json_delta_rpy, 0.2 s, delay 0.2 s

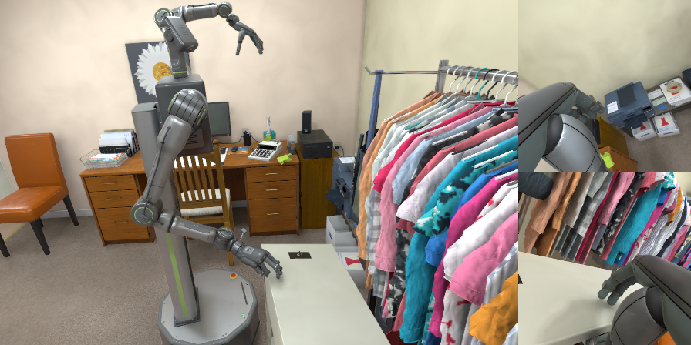R 295 -442 779, 45 -27 -85, 53 -69 50, 54, tips 18 19 148, 28 91 149, 7 91 149, -12 48 79, -26 46 71. L 442 407 1607, 0 0 -100, -100 0 0, 114, tips 18 13 147, 25 -124 148, 5 -124 149, -15 -125 145, -33 -123 122. Camera 72 -1351 1637, 19 90 -40, 97 -24 -6

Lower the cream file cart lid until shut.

{"right": {"position": {"x": -0.1, "y": 0.1, "z": -0.9}, "rotation": {"roll": -0.6, "pitch": 0.3, "yaw": 0.1}, "grip": 0.35, "thumb": {"thumb_x": -0.6, "thumb_y": 1.3, "thumb_z": 0.2}}}
